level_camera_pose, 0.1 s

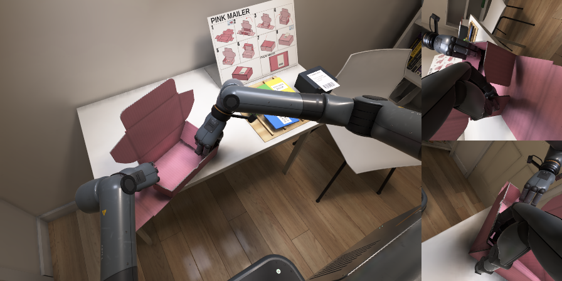R -8 674 451, -7 99 11, -66 4 -75, 46, tips 17 2 125, 25 64 124, 6 64 123, -13 40 64. L -209 675 340, -25 84 48, -89 0 -46, 0, tips 17 -39 123, 24 -53 124, 6 -52 124, -13 -52 119. Base. Camera 1501, 0 81 59, 100 0 0
R498668363493599511434504425046t500500500i500500500m500500500r500500500 L448669335475584548411500454000t500500500i500500500m500500500r500500500 B500500500

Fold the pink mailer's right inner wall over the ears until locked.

R498669363493599511434504425041t501508499i500499501m500500501 L447670335475584548412500453000t505474489i499514493m500513493r500505498
